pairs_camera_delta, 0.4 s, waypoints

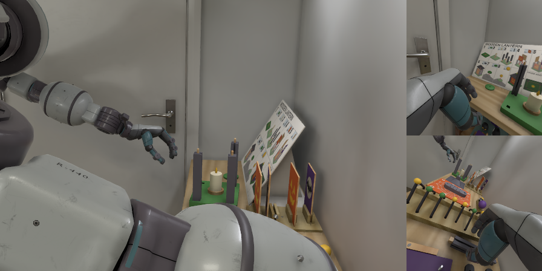R 186 367 631, 1 91 41, 26 -40 88, 42, tips 21 27 153, 29 89 155, 6 89 154. L -137 76 1547, 56 83 -6, -63 38 -68, 40, tips 22 -28 153, 30 -88 154, 5 -88 155. Base. Camera 1414, 2 -96 -27

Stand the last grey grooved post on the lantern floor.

R: position x=+0 y=+8 z=+1 rotation rx=-0.4 ry=-0.4 rz=-0.4 grip=+1 thumb thumb_x=+0 thumb_y=+0 thumb_z=+0 index index_x=+0 index_y=+0 index_z=+0 middle middle_x=+0 middle_y=+0 middle_z=+0 | L: position x=-1 y=+0 z=+0 rotation rx=+0.0 ry=+0.0 rz=+0.0 grip=-1 thumb thumb_x=+0 thumb_y=+0 thumb_z=+0 index index_x=+0 index_y=+0 index_z=+0 middle middle_x=+0 middle_y=-1 middle_z=+0 | base forward=+0 left=+0 turn_left=+0.0
